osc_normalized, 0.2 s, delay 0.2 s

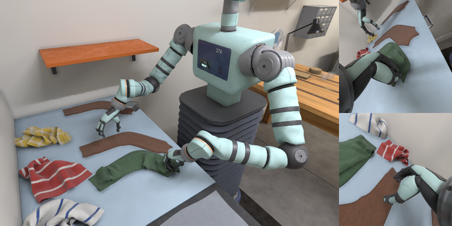R 532 -108 871, 0 0 -100, 100 1 0, 53, tips 12 6 104, 18 72 105, 4 72 105. L 385 159 811, 1 -3 -100, -51 86 -3, 0, tips 13 -36 101, 17 -47 103, 4 -50 102. Base. Camera 727 594 1414, -49 -69 -53, -83 56 3

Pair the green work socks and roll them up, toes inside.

[0.000, 0.000, 0.000, 0.000, 0.000, 0.000, -0.32, 0.000, 0.000, 0.000, 0.000, 0.000, 0.000, 0.000, 0.000, 0.000, 0.002, -0.010, 0.001, 0.000, 0.000, 0.000, 1.00, 0.002, -0.008, 0.001, 0.003, 0.008, 0.000, -0.001, 0.007, 0.001, 0.000, 0.000, 0.000]
